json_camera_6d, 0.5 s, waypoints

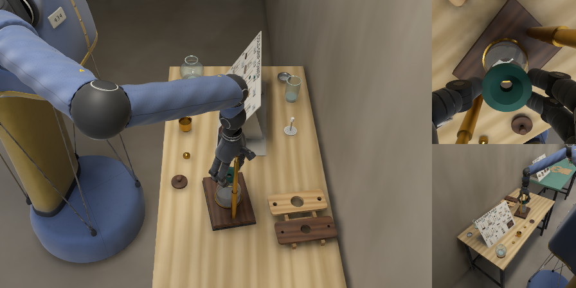R 46 93 1581, -1 65 76, -67 56 -49, 48, tips 0 -35 176, 15 36 178, -15 36 178. Base. Camera 1421, 1 -66 -75
{"arm": {"position": [0.046, 0.093, 1.581], "rotation": [0.743, 0.511, -0.433, -0.670, 0.560, -0.487], "gripper": 0.048, "thumb": [0.000, -0.035, 0.176], "index": [0.015, 0.036, 0.178], "middle": [-0.015, 0.036, 0.178]}, "base": [0.000, 0.000, 0.000]}

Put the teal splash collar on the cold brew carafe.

{"arm": {"position": [0.045, 0.095, 1.585], "rotation": [0.607, 0.606, -0.514, -0.795, 0.457, -0.399], "gripper": 0.033, "thumb": [0.000, -0.017, 0.170], "index": [0.015, 0.020, 0.174], "middle": [-0.015, 0.020, 0.174]}, "base": [0.000, 0.000, 0.000]}
